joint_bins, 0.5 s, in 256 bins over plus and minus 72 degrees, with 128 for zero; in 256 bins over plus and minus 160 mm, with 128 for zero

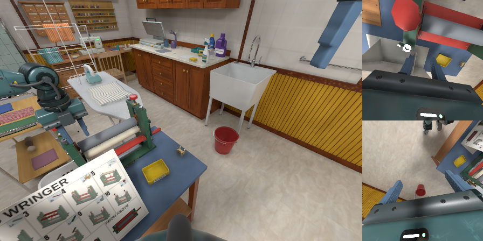R joints -8 136 44 100 143 -104 40, 325 -262 571, 0 0 -100, 0 100 0, 110. L joints 115 62 -117 97 -79 83 76, 466 350 284, 0 -1 -100, 70 -72 1, 40. Torso joints 500. Base. Camera 116 -1 626, 79 -1 -62, -1 -100 0

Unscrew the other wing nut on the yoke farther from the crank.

128 128 128 128 128 128 128 255 125 125 129 111 129 129 114 93 128 128 128 128
